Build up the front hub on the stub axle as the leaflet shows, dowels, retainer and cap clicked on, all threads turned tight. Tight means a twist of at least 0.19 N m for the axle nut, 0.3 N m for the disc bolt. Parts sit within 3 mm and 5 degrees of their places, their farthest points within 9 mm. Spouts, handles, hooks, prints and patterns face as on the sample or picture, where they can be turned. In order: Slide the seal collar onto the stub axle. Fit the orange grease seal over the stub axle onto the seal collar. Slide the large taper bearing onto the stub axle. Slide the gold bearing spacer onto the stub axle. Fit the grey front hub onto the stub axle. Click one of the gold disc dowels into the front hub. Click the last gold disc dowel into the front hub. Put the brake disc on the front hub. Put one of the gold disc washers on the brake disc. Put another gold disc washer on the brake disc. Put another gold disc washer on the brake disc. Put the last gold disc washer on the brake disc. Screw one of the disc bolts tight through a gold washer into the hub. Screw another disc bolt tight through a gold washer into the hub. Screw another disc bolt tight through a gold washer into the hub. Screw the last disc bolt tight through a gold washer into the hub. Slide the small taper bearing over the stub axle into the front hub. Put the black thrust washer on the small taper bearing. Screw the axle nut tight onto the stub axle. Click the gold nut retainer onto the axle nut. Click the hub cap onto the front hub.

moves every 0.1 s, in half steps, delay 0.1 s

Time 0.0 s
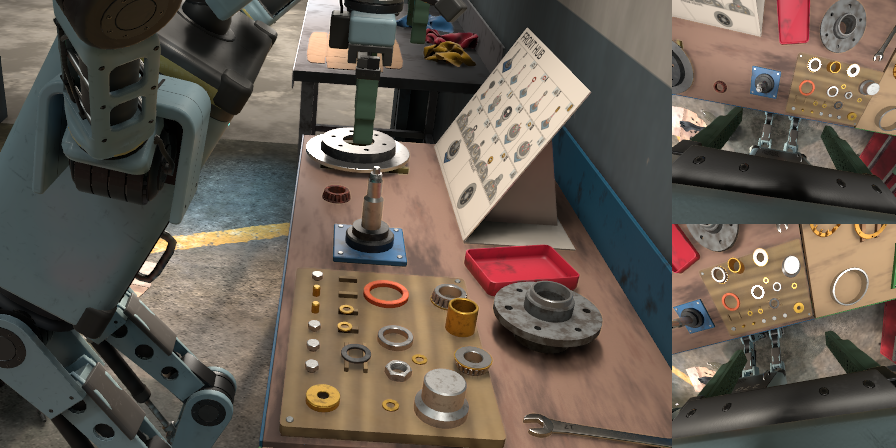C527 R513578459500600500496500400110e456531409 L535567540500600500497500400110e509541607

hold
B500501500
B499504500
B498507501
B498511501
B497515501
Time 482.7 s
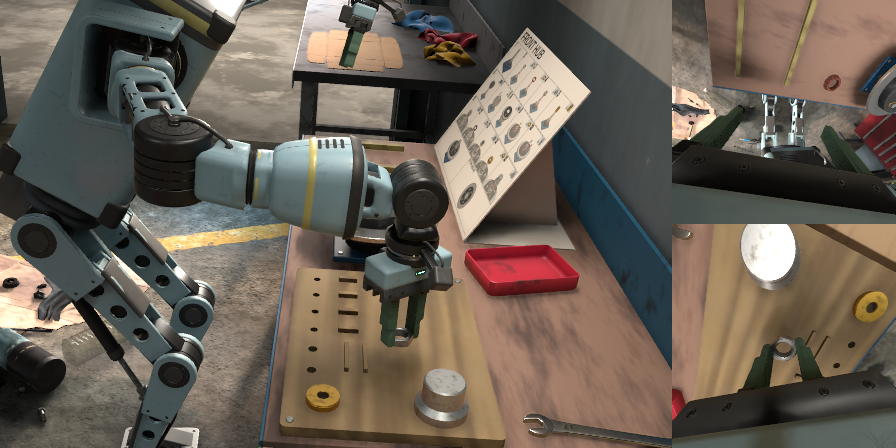C527 R534657471500600499421499439031e456598472 L515617671476593472507473404110e479582742

R496476565501464502500
R495476567501462502500
R495476567500462500500
R497476566502464499500
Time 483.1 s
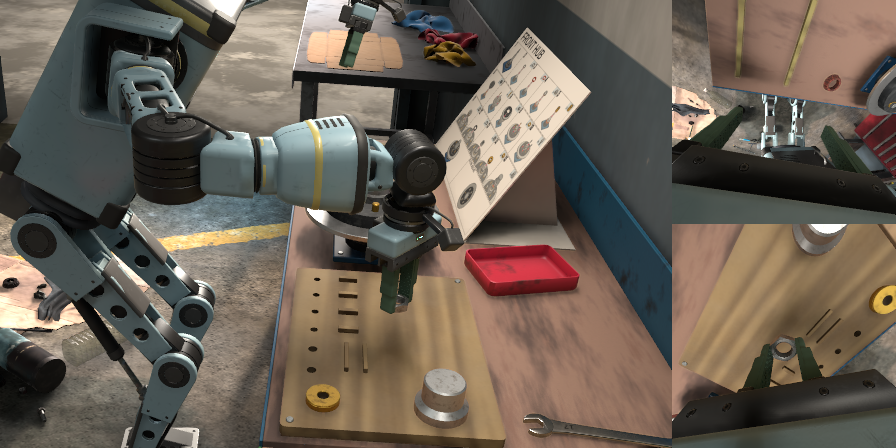C527 R533651484500600499441499419031e456597472 L515617671476593472507473404110e479582742

R497476566503464501500e512492504
R497478566500464500500e515492506
R497478566500464500500e515492506
R495478567501464502500
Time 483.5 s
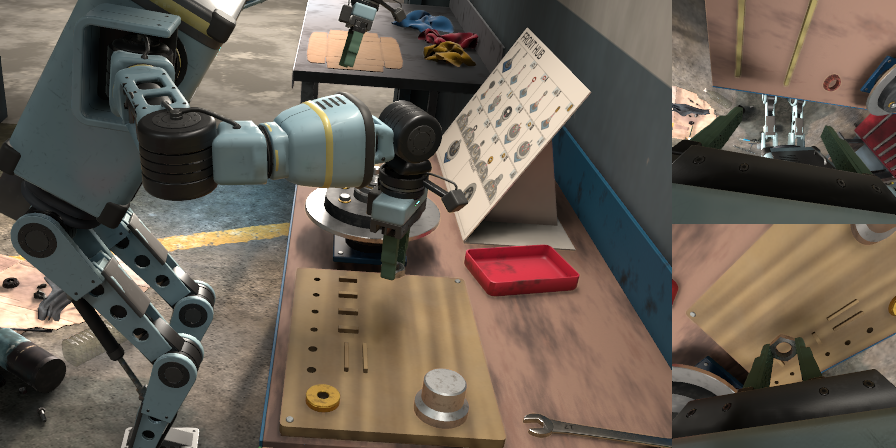C527 R532646499500600499465499406031e458596473 L515616671476593472507473404110e479581742

R495476567501464502500
R497476566500462500500
R497476566500462500500
R494476565500464500500
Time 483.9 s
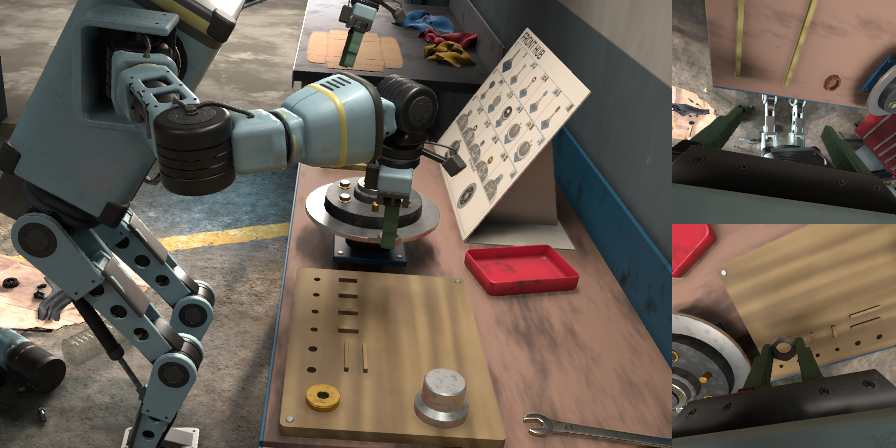C527 R531641514500600499493499400031e463595475 L515617671476593472507473404110e478581742

R494476565500464500500
R497476566500464500500
R497476566500464500500e537490522
R497476566502464499500e535486522
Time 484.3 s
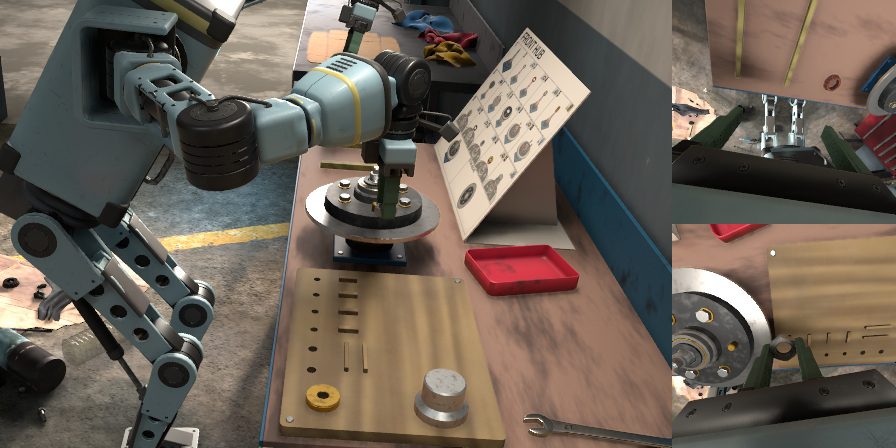C527 R530636528501600498521498402031e470594479 L515617671476593472507473404110e478581742

R495476567503464501500e539486527
R495476567501464502500
R496478565500464500500
R497482560500464500500
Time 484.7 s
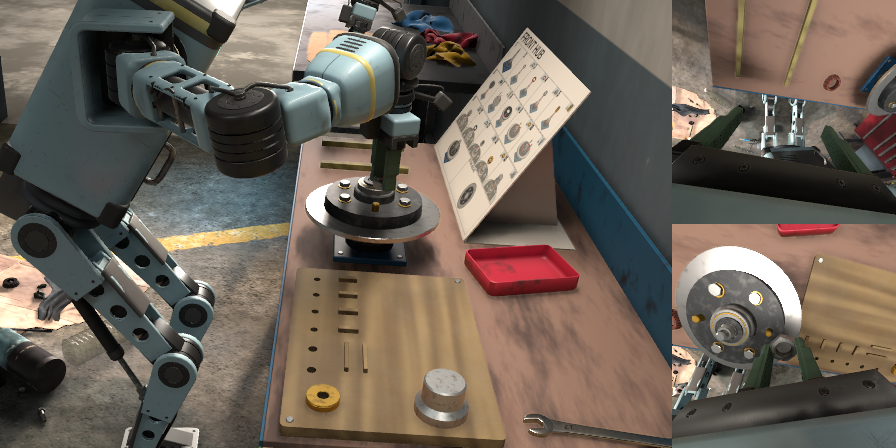C527 R529630543500600499547499412031e479591485 L515616671476593472507473404110e479581742

R497484556500466500500
R496490558500468500500
R496496563500468500500
R497508547500476500500
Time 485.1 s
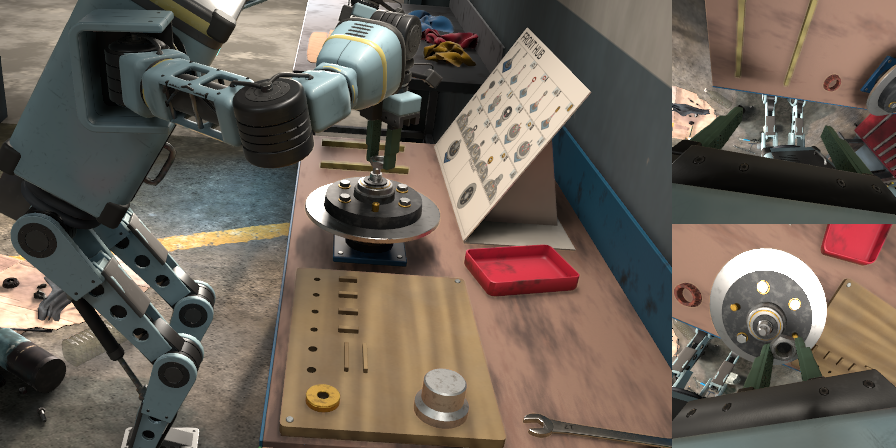C527 R528627556501600499568499427031e487590492 L515617671476593472507473404110e479581742

R500518525502486499500
R499516509502492499500
hold
hold
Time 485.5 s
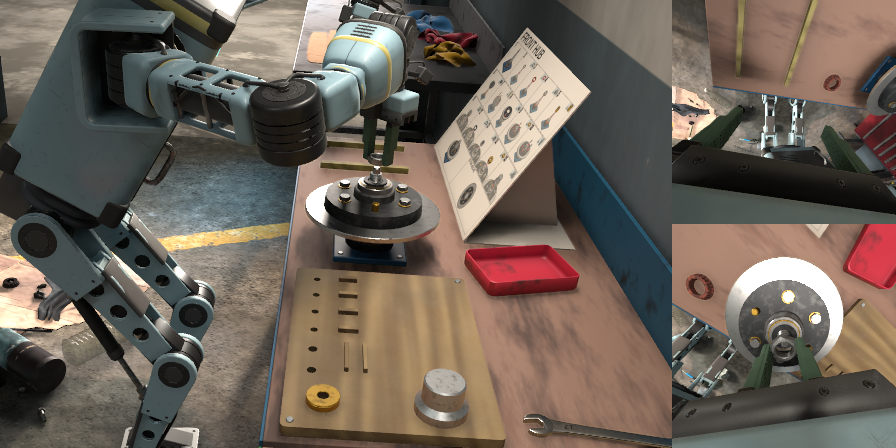C527 R527630563501600499578499437031e491591495 L515617671476593472507473404110e479581742

hold
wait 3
R502508499
R502518499
R500522500e496502495
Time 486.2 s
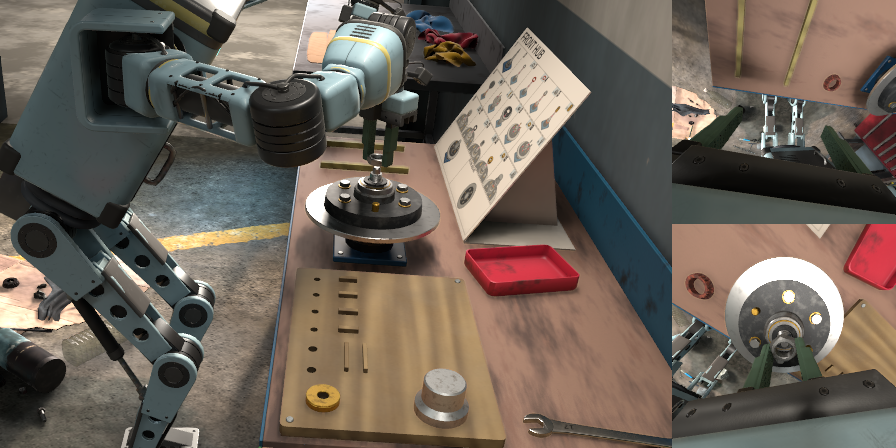C527 R528630563501600499578499437031e491591495 L515617671476593472507473404110e479581742

R497520499
R500518500
R500518500
hold
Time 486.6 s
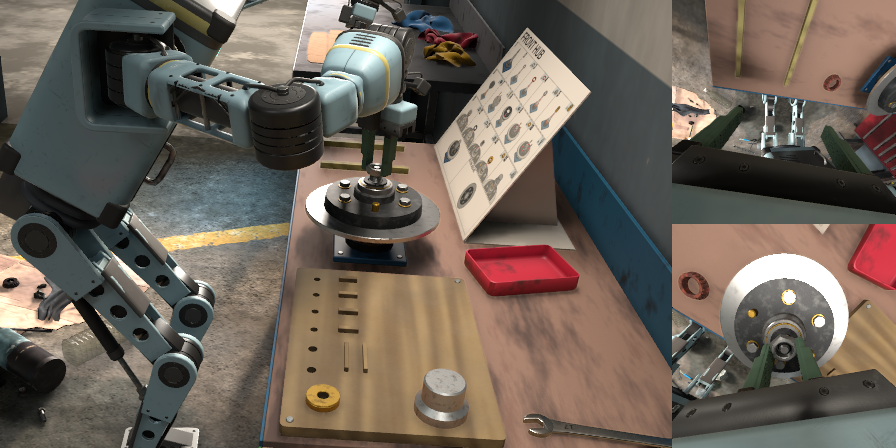C527 R527635562501600499578499437031e490592495 L515617671476593472507473404110e479581742

R501506502
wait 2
R501506502500544500500
R501506502500586500500
R501506502500600500500
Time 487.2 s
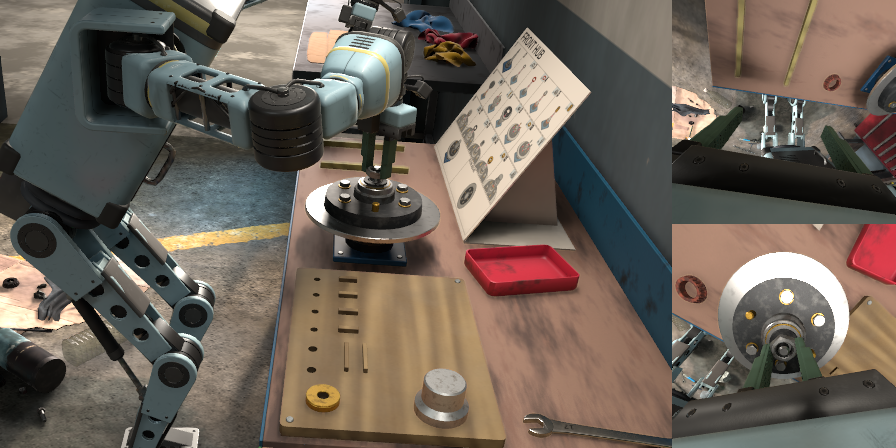C527 R527635562501600499569499428031e490593495 L515617671476593472507473404110e479581742

R501506502500602500500
R501506502500604500500e500494500
R501506502500604500500
R500506500500602500500
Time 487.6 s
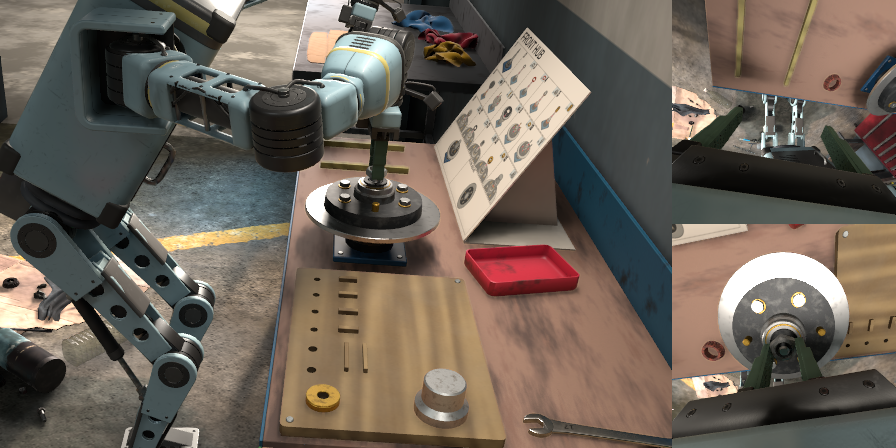C527 R527635562501600499500499400031e490592495 L515617671476593472507473404110e479581742

R502504499500602500500
R502504499500604500500
R500504500500604500500e500498500
R500504500500604500500
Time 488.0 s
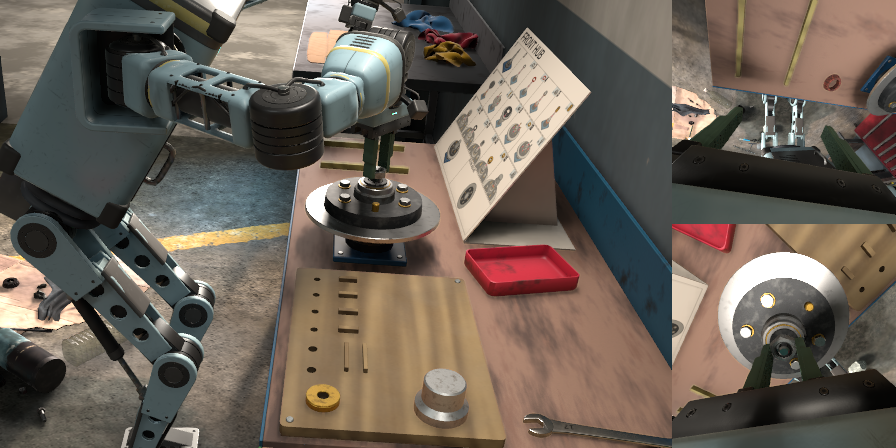C527 R527636562500600499431499428031e490592495 L515617671476593472507473404110e479581743

R500504500500604500500
R500504500500604500500e497492497
R500504500500602500500
R500504500500602500500
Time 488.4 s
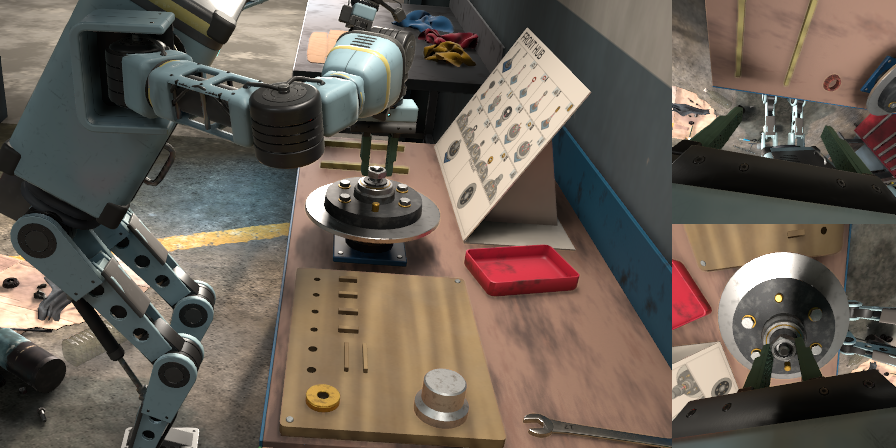C527 R527636563500600499400500497031e490591495 L515616671476593472507473404110e479581742

R500502500500602500500
R500502500500602500500
R500502500500604500500
R500502500500602500500e500494500
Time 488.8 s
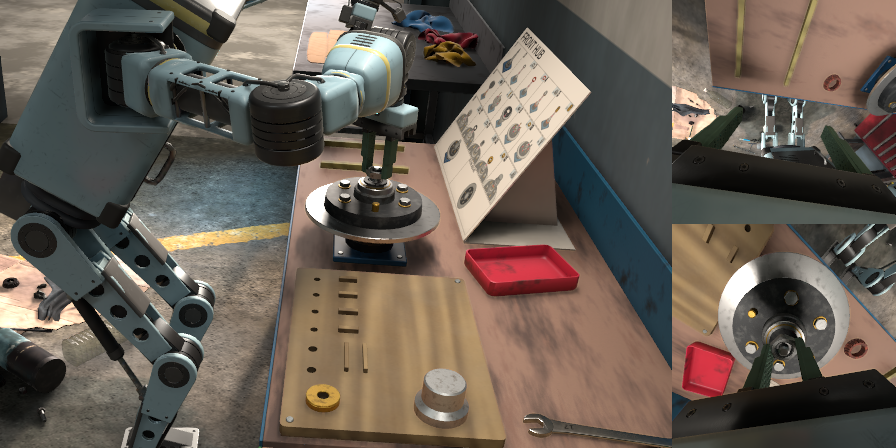C527 R528636562500600499426501567031e490591495 L515617671476593472507473404110e479581742

R500502500500602500500
R500502500500602500500
R498502501500602500500
R498502501500602500500e497494497
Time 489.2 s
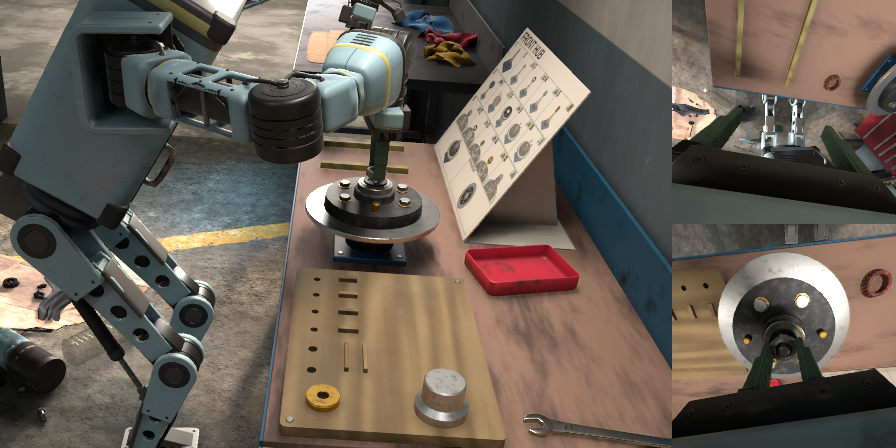C527 R528636562500600499494501600031e490590495 L515616671476593472507473404110e479582742

R498500501500602500500
R500500500500602500500
R500500500500602500500
R500500500500602500500e501494502
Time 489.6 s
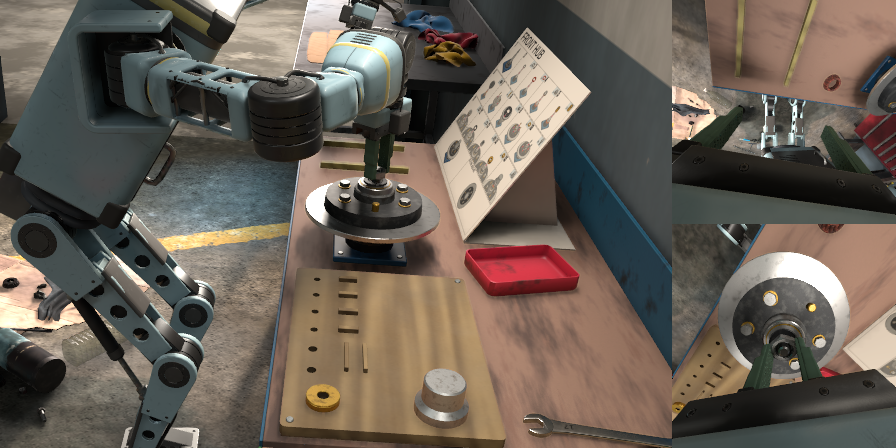C527 R528636562500600499565500576031e490589494 L515617671476593472507473404110e479581742

R501500502500602500500
R501500502500602500500
R501500502500594500500
R501500502500558500500e497490497
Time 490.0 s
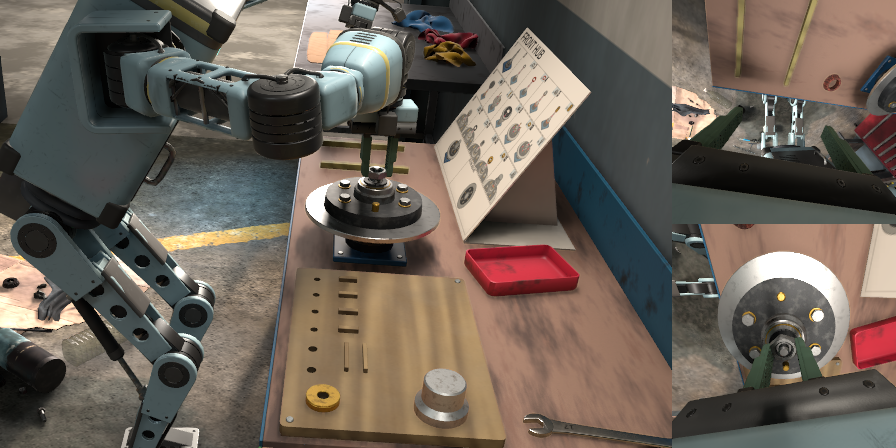C527 R527636562500600499600500508031e490589494 L515616671476593472507473404110e479581742

R501500502500520500500
R501500502500504500500
hold
hold
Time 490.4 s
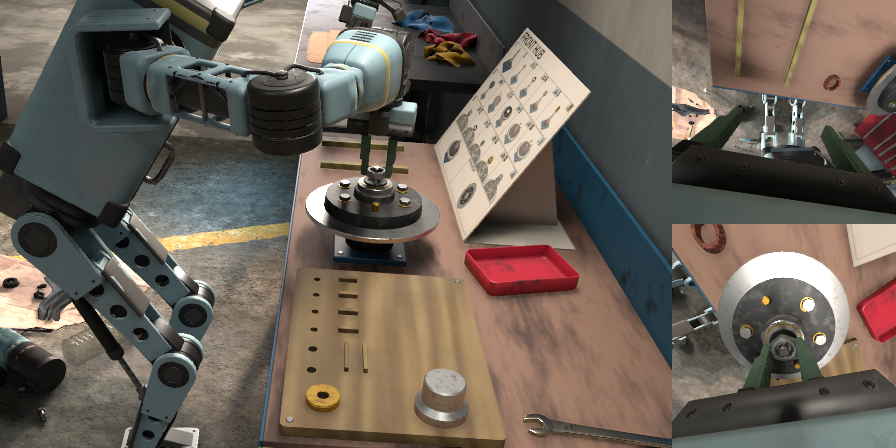C527 R527636562501600499598499482031e489587494 L515617671476593472507473404110e478581742

R501500502500498500511
hold
hold
hold
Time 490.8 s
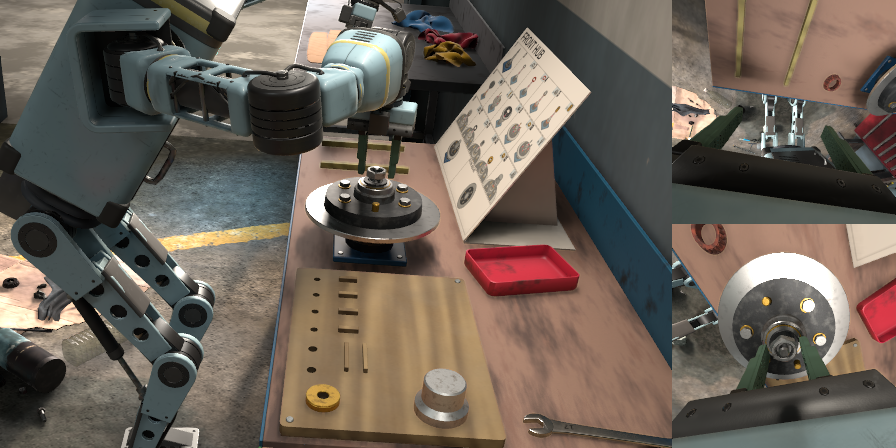C527 R528636563501600499598499483042e490587495 L515617671476593472507473404110e478581743

R499500498500494500500
R499500498500456500500
R500500500500416500500
R500500500500398500500
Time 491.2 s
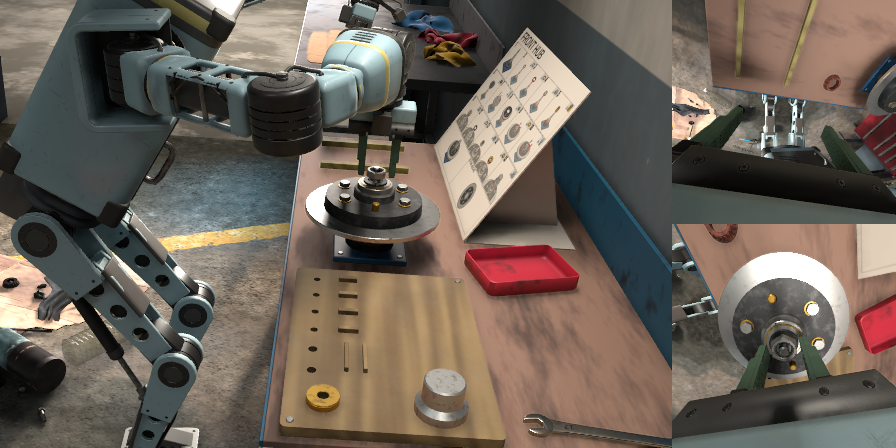C527 R527636562501600499600500506042e489588494 L515617671476593472507473404110e478581743

R500500500500394500500
R500500500500392500500
R500500500500392500500e499500498
R500500500500394500500
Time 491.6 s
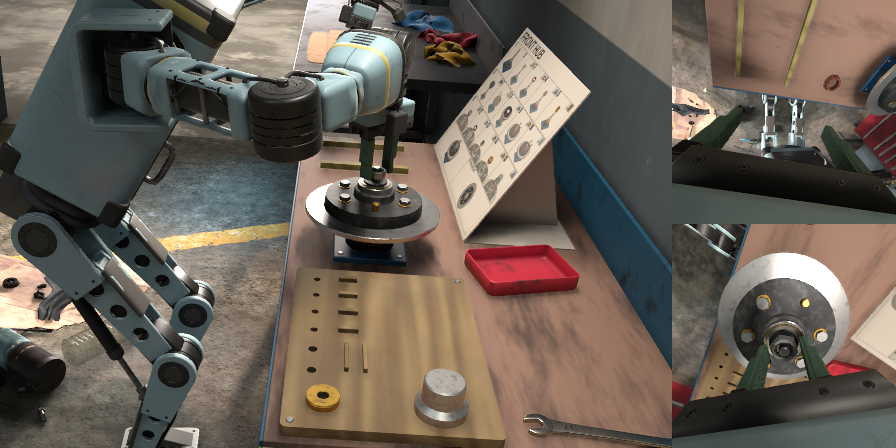C527 R527636562500600499565500576042e490590495 L515617671476593472507473404110e478581743

R500498500500394500500
R500500500500394500500
R500502500500394500500e500500500
R500500500500394500500
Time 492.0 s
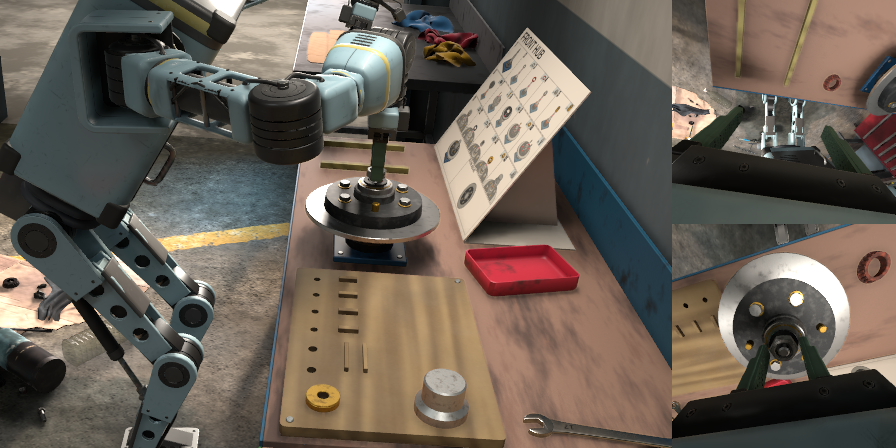C527 R527636562500600499491501600042e490590495 L515616671476593472507473404110e479581742

R500498500500394500500
R500500500500394500500
R500500500500394500500e500500500
R500502500500394500500
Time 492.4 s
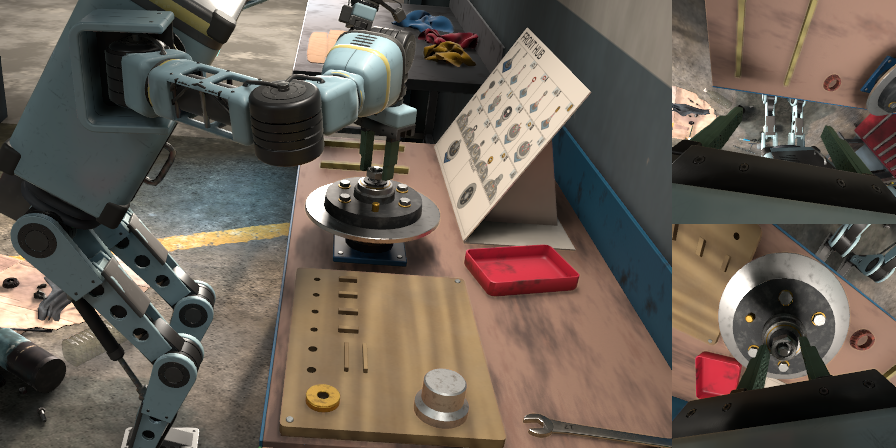C527 R527636562500600499422501563042e490591495 L515617671476593472507473404110e479581742

R500500500500394500500
R500500500500392500500
R502500499500392500500e500500500
R500500500500394500500
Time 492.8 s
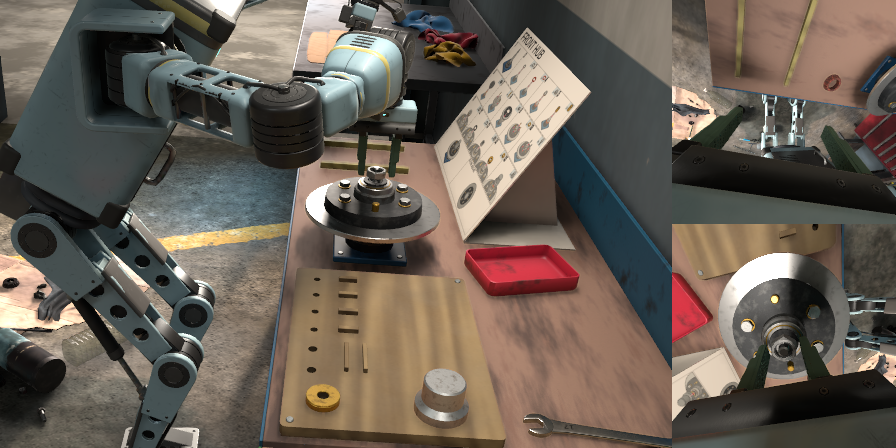C527 R527636562500600499401500487042e490592495 L515617671476593472507473404110e479581742

R500500500500394500500
R500500500500394500500
R500500500500394500500e500500500
R500500500500394500500
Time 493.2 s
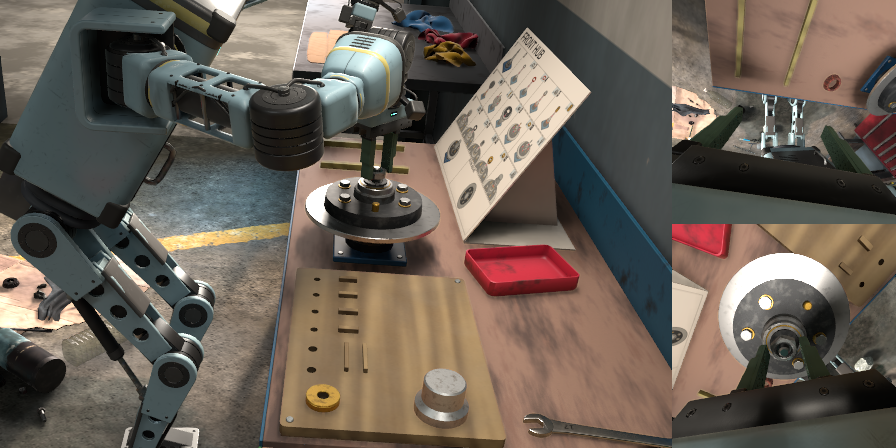C527 R528636562501600499441500419042e490592495 L515617671476593472507473404110e479581742

R500500500500394500500
R500500500500394500500
R500500500500400500500e500498500
R500500500500438500500
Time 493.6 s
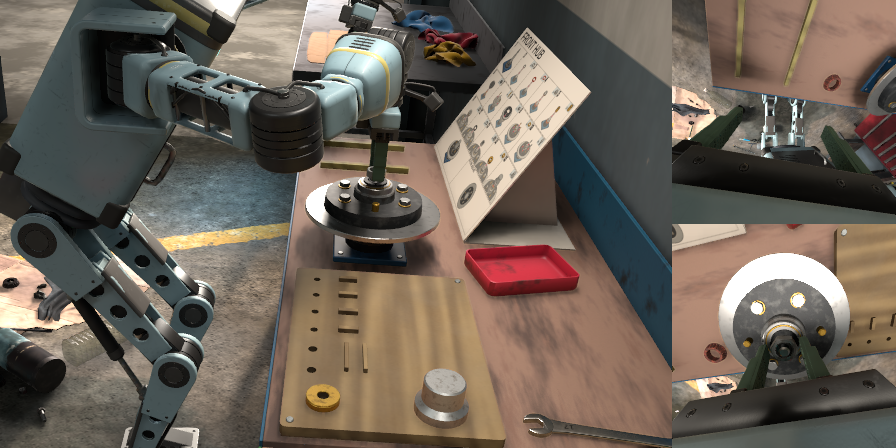C527 R528636562501600499516499401042e490593495 L515617671476593472507473404110e479581742

hold
hold
R500500500500500500460
R500500500500500500460
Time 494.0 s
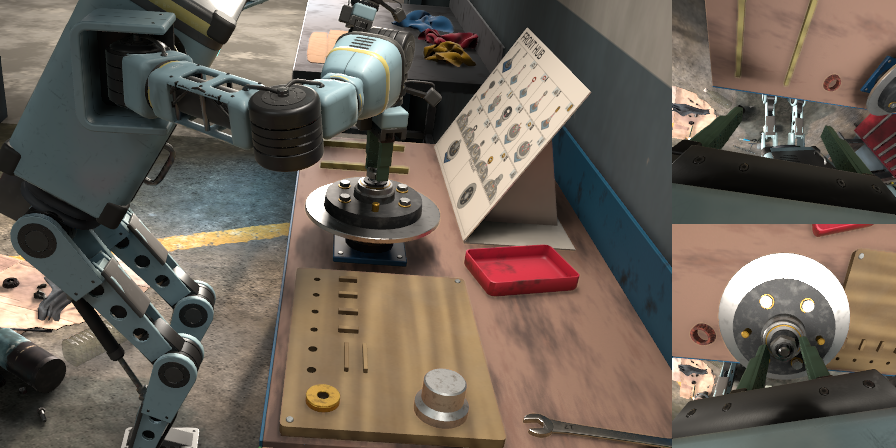C527 R528636562501600500534499406042e490593495 L515617671476593472507473404110e479582742

R500500500500500500465
hold
R500500500500508500500
R500500500500544500500
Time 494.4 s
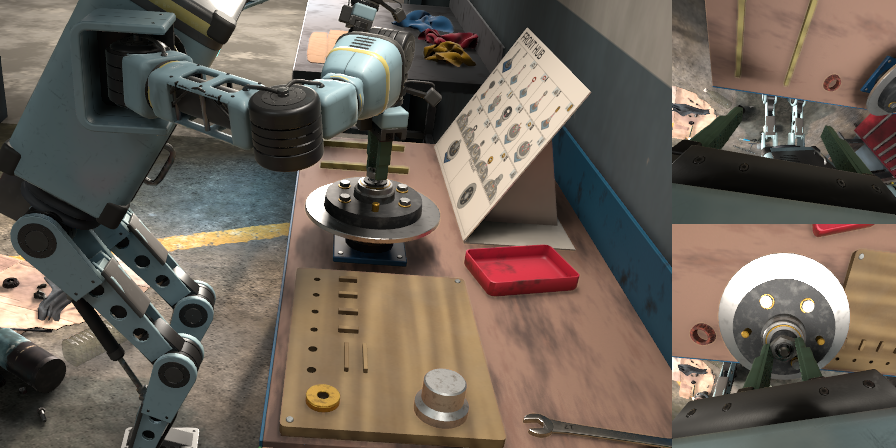C527 R528636562501600500533499406032e490593495 L515617671476593472507473404110e479582742

R500500500500584500500
R500500500500604500500
R500500500500606500500e500494500
R500500500500606500500
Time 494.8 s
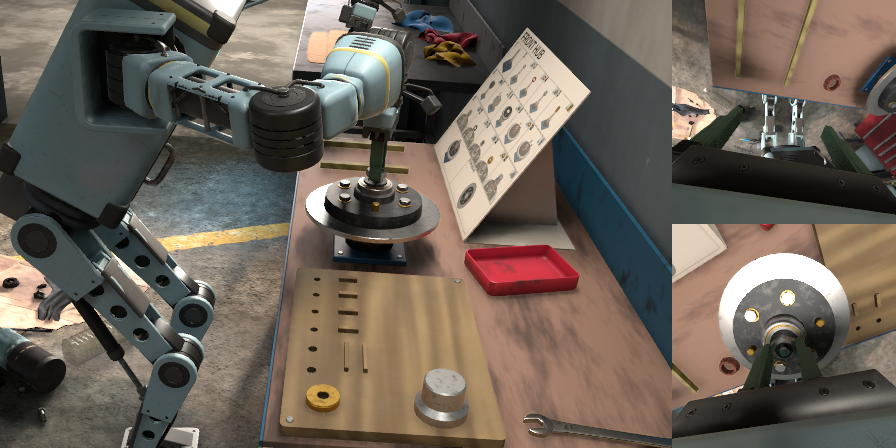C527 R528636562501600499472499404032e490593495 L515617671476593472507473404110e479582742

R500500500501606502500
R500500500501606502500
R500500500500608500500e501492502
R500500500500608500500
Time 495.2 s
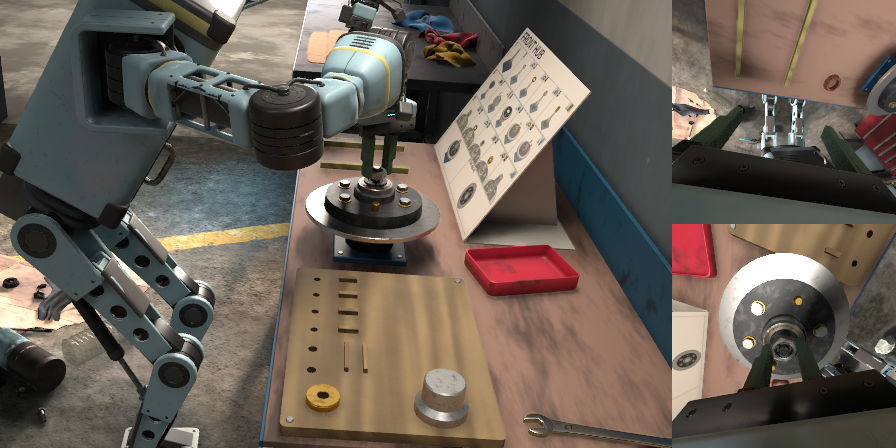C527 R528636562501600499412500453032e490592495 L515617671476593472507473404110e479582742

R500500500500606500500
R500500500500606500500
R500500500502606499500e497494497
R500500500500606500500
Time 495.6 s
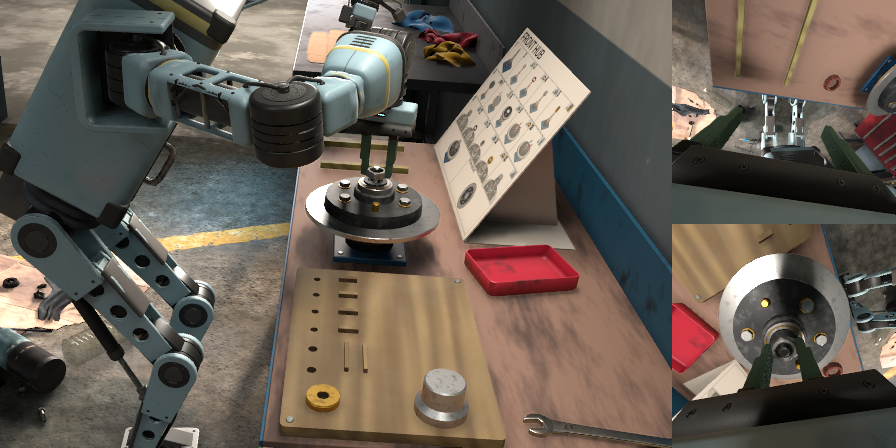C527 R527636562500600499405501532032e490591495 L515617671476593472507473404110e479581742

R500500500500608500500
R501500502502608499500
R500500500500606500500
R500500500500606500500e497490497
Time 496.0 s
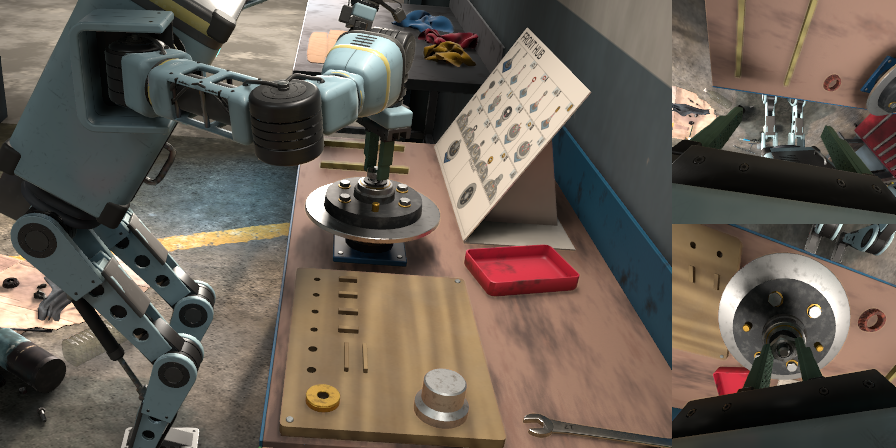C527 R527636562500600499457501590032e490591495 L515617671476593472507473404110e479581742

R500500500502606499500
R500500500500606500500
R500500500500608500500
R500500500500608500500
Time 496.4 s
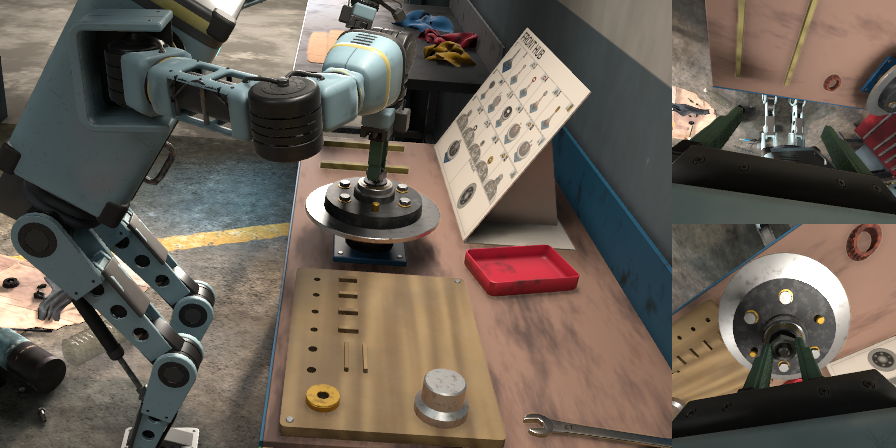C527 R527636562500600499535501593032e490590495 L515617671476593472507473404110e478581743

R500500500500606500500e500496500
R500500500500606500500
R500500500500606500500
R500500500500606500500e497492497
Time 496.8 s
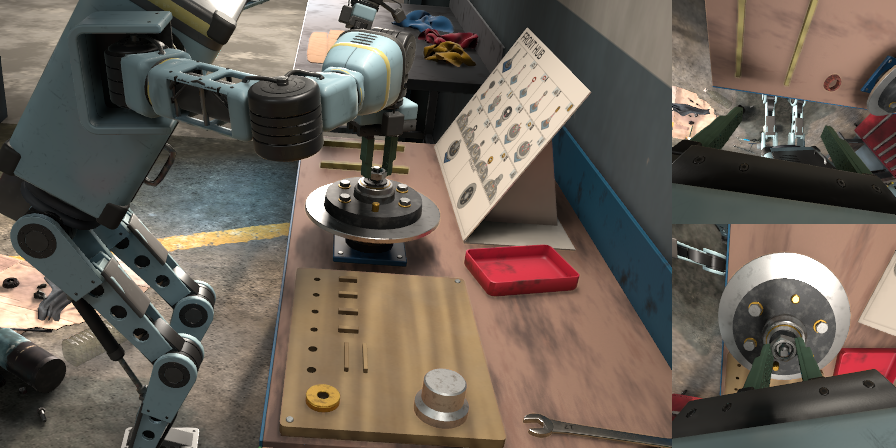C527 R527636562500600499592500539032e490589495 L515617671476593472507473404110e479582742

R500500500500600500500
R500500500500562500500
R500500500500522500500
hold
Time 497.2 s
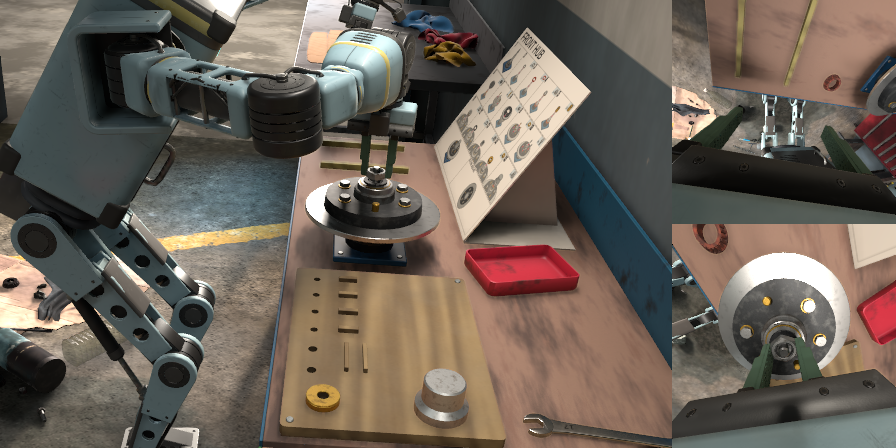C527 R527636562500600500599500483032e490588494 L515617671476593472507473404110e479581742

hold
R500500500500500500511
hold
hold
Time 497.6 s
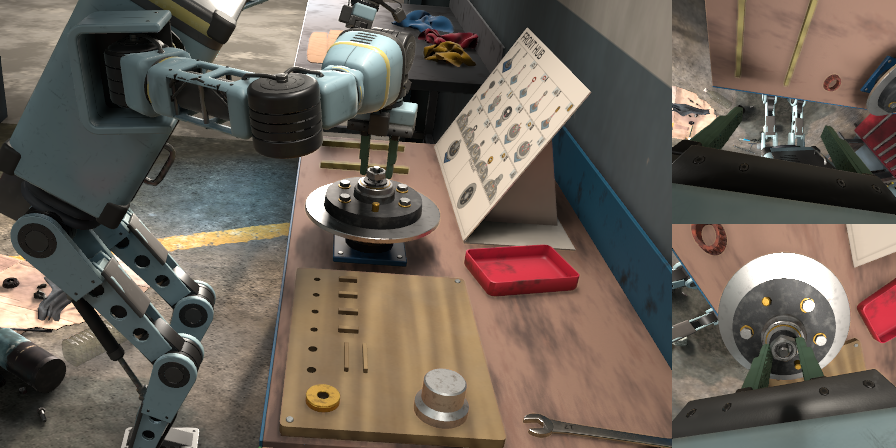C527 R527636562500600500598500482041e490588494 L515617671476593472507473404110e479581742

hold
R500500500500492500500
R500500500500454500500
R500500500500416500500
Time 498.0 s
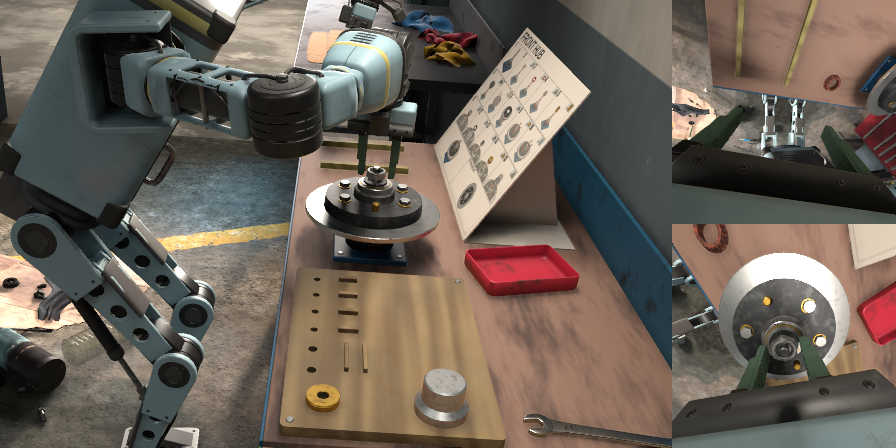C527 R527636562500600500599500489043e490588494 L515617671476593472507473404110e479581742

R500500500500398500500e500500500
R500500500499394498500
R500500500499394498500
R500502500500394500500
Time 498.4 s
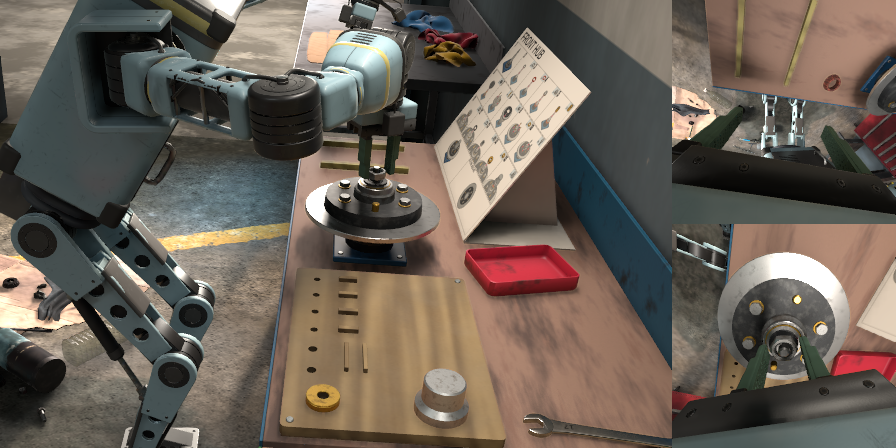C527 R527636562501600499579500561043e490589495 L515617671476593472507473404110e479581742

R500500500500394500500e500498500
R500500500500394500500
R500498500500394500500
R500500500500394500500
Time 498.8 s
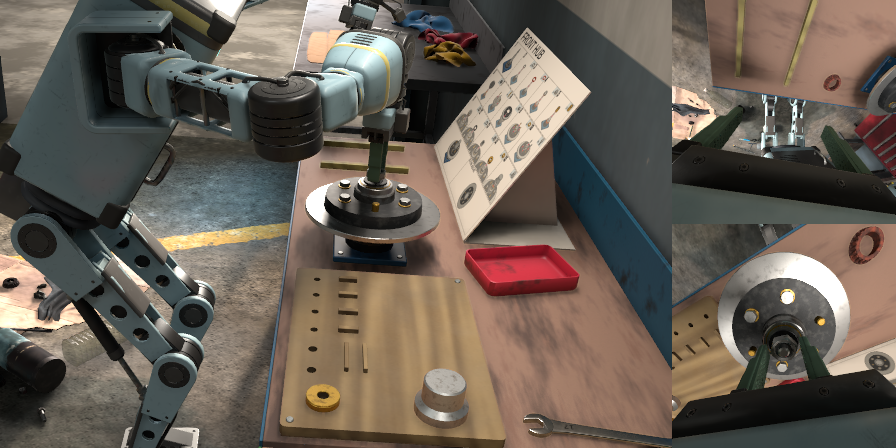C527 R527636562500600499512501599043e490589495 L515617671476593472507473404110e479582742

R500500500500394500500
R500500500500392500500e500500500
R500500500500392500500
R500500500500394500500
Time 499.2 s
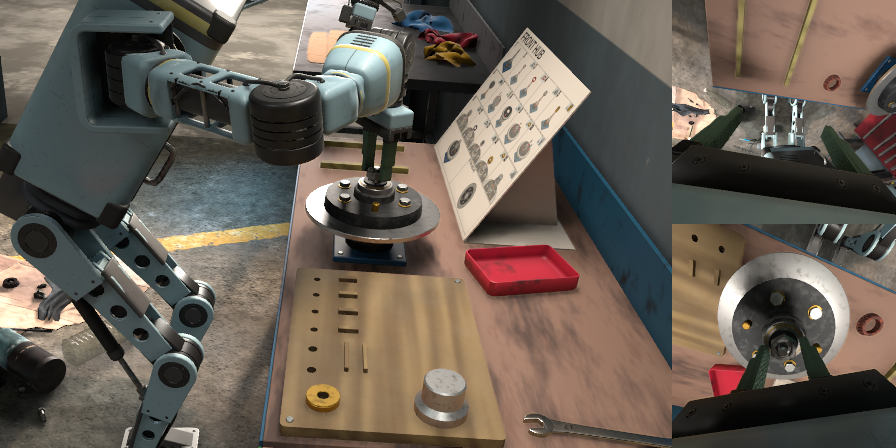C527 R527636562500600499436501577043e490591495 L515616671476593472507473404110e479581742

R500500500500394500500
R500502500500394500500e500500500
R500500500500394500500
R502498499500394500500
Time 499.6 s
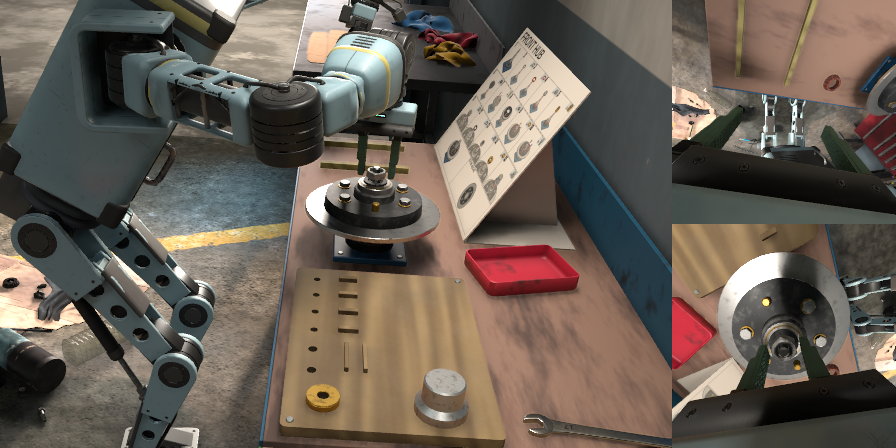C527 R527636563500600499400500507043e490591495 L515617671476593472507473404110e479581742

R500500500500394500500
R500500500500394500500e500500500
R499500498500394500500
R500500500500394500500
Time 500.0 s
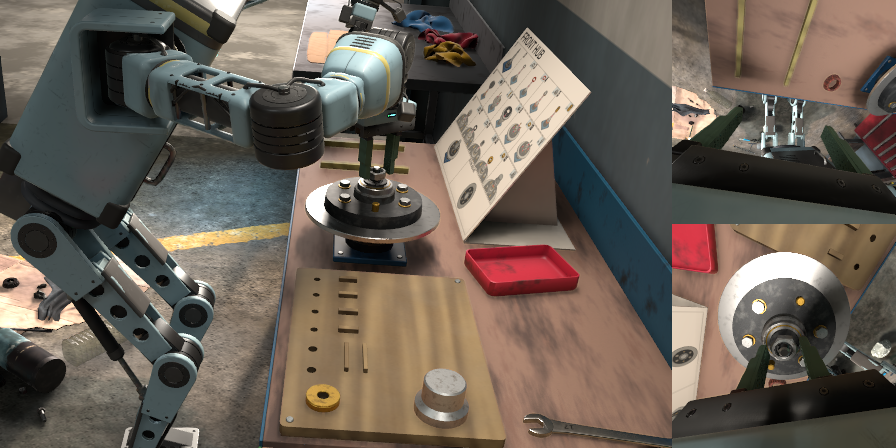C527 R528636562501600499426500433043e490592495 L515617671476593472507473404110e479581742

R500500500500394500500
R500500500500394500500e500498500
R500500500500394500500
R500500500500400500500
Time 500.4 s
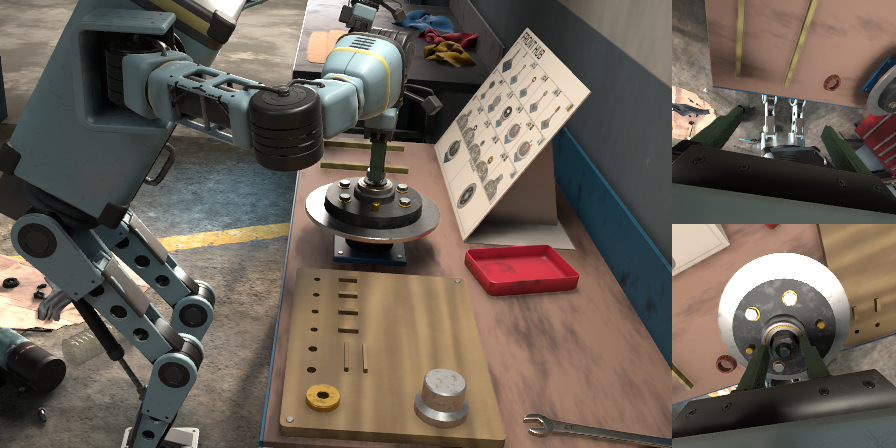C527 R528636562501600499496499400043e490593495 L515617671476593472507473404110e479582742

R500500500500438500500
R500500500500478500500
hold
R500500500500500500460
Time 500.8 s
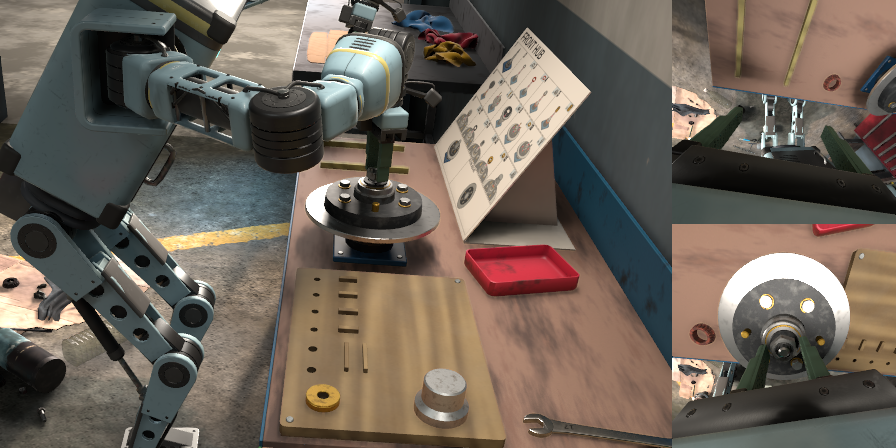C527 R528636562501600500534499406043e490593495 L515617671476593472507473404110e479582742

R500500500500502500460
R500502500500502500463
hold
R500502500500506500500
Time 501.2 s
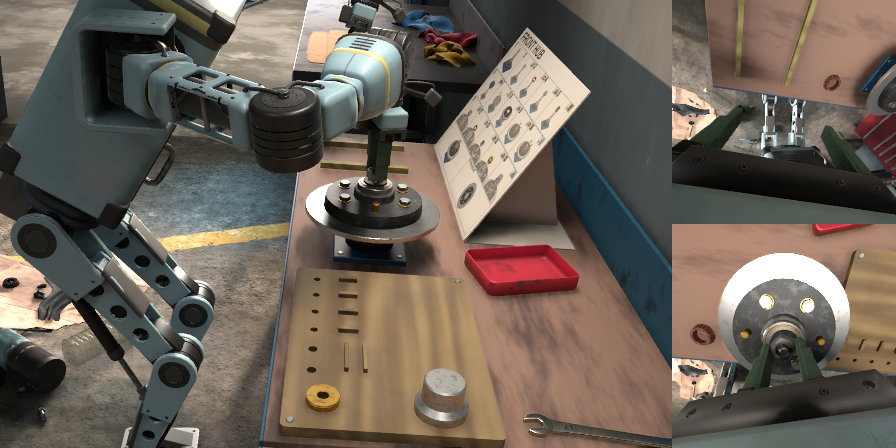C527 R528636562501600500534499406032e490593495 L515617671476593472507473404110e479582742

R500502500500544500500
R500502500500584500500e501494502
R500502500500604500500
R500502500500608500500
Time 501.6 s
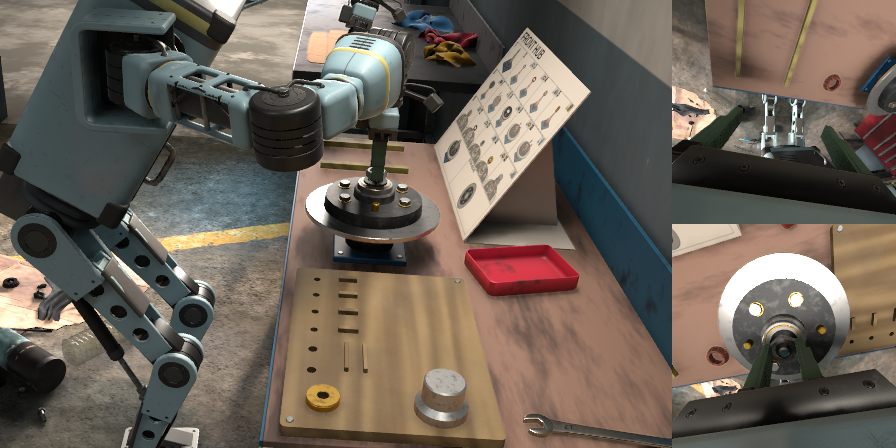C527 R528636562501600499492499400032e490593495 L515616671476593472507473404110e479581742

R500502500500606500500
R500502500500606500500e500494500
R500502500501606502500
R500502500500606500500
